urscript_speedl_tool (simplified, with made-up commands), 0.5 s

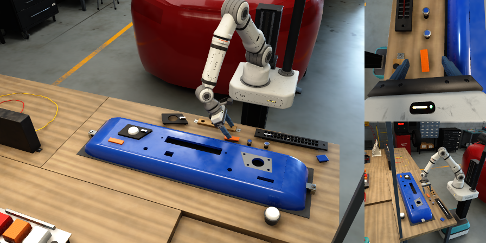R 201 992 1188, 54 83 -14, -24 0 -97, 82. Base. Camera 1060, -1 62 79, 100 2 0

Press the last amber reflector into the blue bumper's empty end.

speedl(in_tool([0.000, -0.002, 0.014, 0.01, 0.00, -0.01]), a=5)
rq_move(147)
set_base([0.000, 0.000, 0.000])
